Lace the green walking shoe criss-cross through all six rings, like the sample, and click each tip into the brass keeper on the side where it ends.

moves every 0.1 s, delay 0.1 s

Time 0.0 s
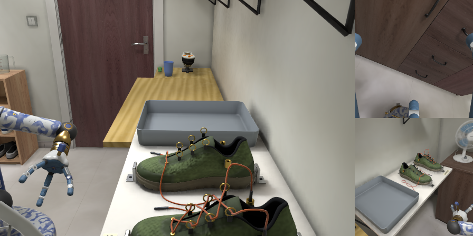C522 R402646450497541409400502504142t500418647i571541647m429541647e326602490

hold
R500499500
R500496500e500496500
R500491500e500491500
R500487500e500486500
R500484500e500483500
R500481500e500480500
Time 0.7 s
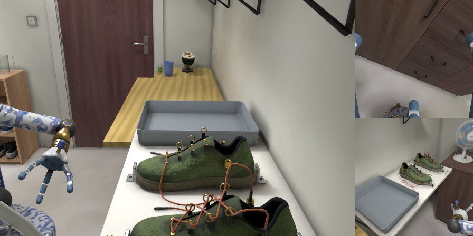C522 R402641450497541409400502504142t500418647i571541647m429541647e326596490

R500477500e500479500
R500473500e499479500
R500475499e499480500
R500478499e500480500
R500479500e500479500
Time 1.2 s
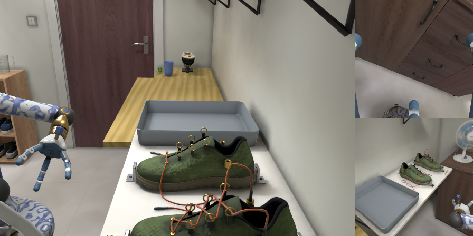C522 R402627450497541409400502504142t500418647i571541647m429541647e326585490

R500480500e500479500
R500479500e500479500
R500480500e500479500
R500479500e500479500
R500480500e500479500
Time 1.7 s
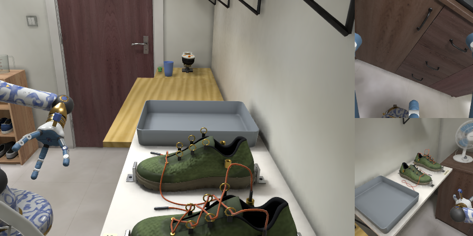C522 R402616450497541409400502504142t500418647i571541647m429541647e326574490

R500479500e500479500
R500479500e500479500
R500478500e500479500
R500480500e500479500
R500479500e500479500
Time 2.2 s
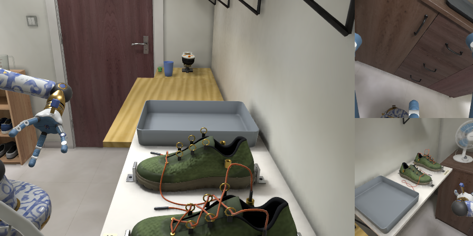C522 R402605450497541409400502504142t500418647i571541647m429541647e326562490

R500480500e500480500
R500480500e500480500
R500480500e500480500
R500478500e500480500
R500480500e500480500
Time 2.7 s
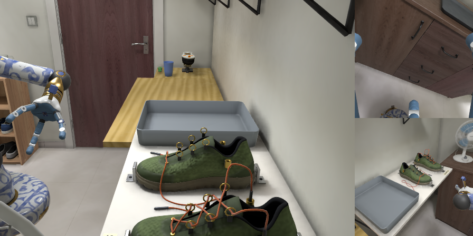C522 R402595450497541409400502504142t500418647i571541647m429541647e326551490

R500481499e500480500
R500481499e500480500
R500479500e500480500
R500479500e500480500
R500480500e500479500
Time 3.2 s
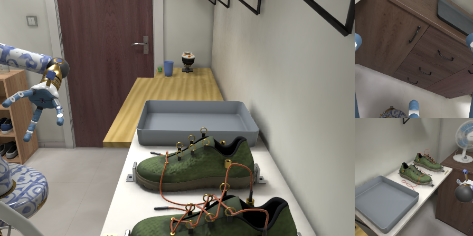C522 R402584450497541409400502504142t500418647i571541647m429541647e326540490

R500480500e500479500
R500479500e500479500
R500481500e501479500
R500485500e501479500
R500489500e501484500
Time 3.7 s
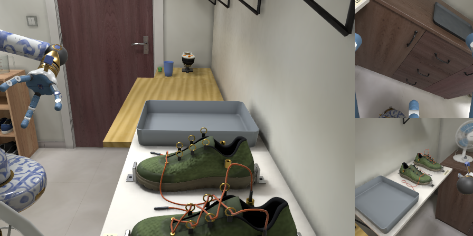C522 R402573450497541409400502504142t500418647i571541647m429541647e326529490

R500493500e501491500
R500497500
hold
hold
hold
hold
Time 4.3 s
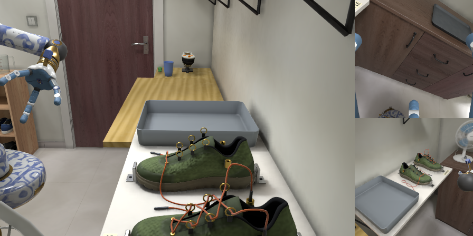C522 R402571450497541409400502504142t500418647i571541647m429541647e326527490

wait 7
R500497500t500505500i495497500m505497500
R500496500t500511500i491495500m509495500
R500497500t500511500i490494500m510494500
Rt500509499i491495499m509495499
Rt500507500i491495500m509495500
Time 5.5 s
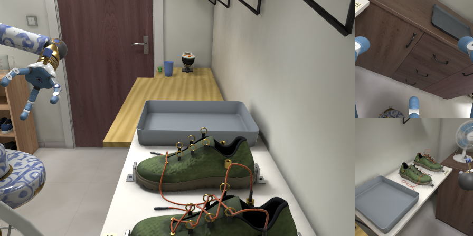C522 R402570450497541409400502504122t500431647i559534647m441534647e326527490

Rt500505500i490495500m510494500
Rt500506500i490494500m510494500
Rt500507500i490494500m510494500
R501501501502502496500t500508500i490494500m510494500
R503503503507505489500t500508500i490494499m510494499
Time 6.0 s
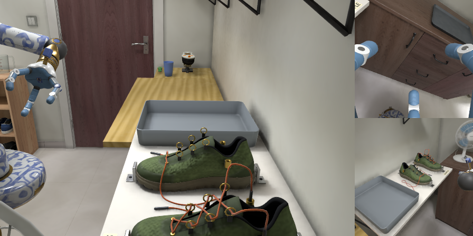C522 R403570451497542409400505505092t500441647i545526647m455526647e326527490

R505505507512510480500t500508500i490494495m510494495
R508507512516515472500t500508500i490494491m510494491
R512507517521521466500t500509500i489494488m511494488
R517504522526526461500t500511496i490494491m510495491e502499495
R522499527529531458500t500512491i491495494m509495494e502499494
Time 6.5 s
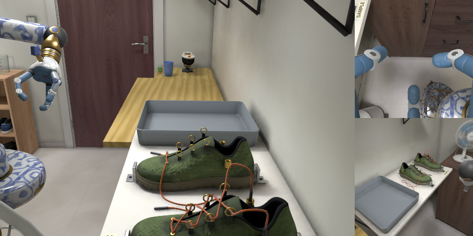C522 R408574459501571429423546544056t500456646i527516635m473516635e327526490

R526493532532536457500t500511488i492495498m508495498e502500496
R529485535534538460500t500511490i491495499m509494499e501500497
R529477535536538464500t500509494m506496500e501500497
R528472532536537469500t500507498m505498500e500500498
R526468530535534473500t500506499i496498500m504498500e500500498
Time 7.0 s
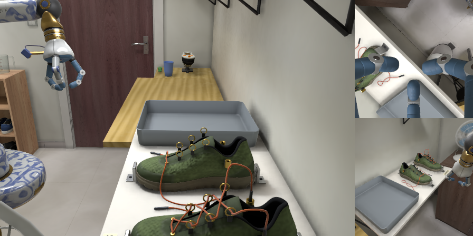C522 R425564480529593478516518597027t500473633i516510632m484509633e328526488

R522467526531528479500t500505500e500500498
R516470520526522485500t500505500e500500498
R511478513519515490500t500506500
R506487508511509494500t500505500
R502494503t500505500
